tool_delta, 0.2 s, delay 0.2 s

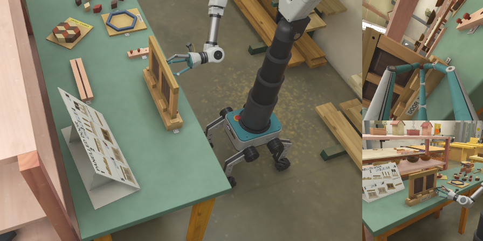R -17 1301 1274, -93 -1 -37, 0 100 0, 8, tips 0 -14 202, 8 4 199, -7 3 199. Base. Camera 1374, 5 80 59, 100 -6 0

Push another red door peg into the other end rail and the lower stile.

R500505500500500500492t500517494i487489493m514489493 B500500500
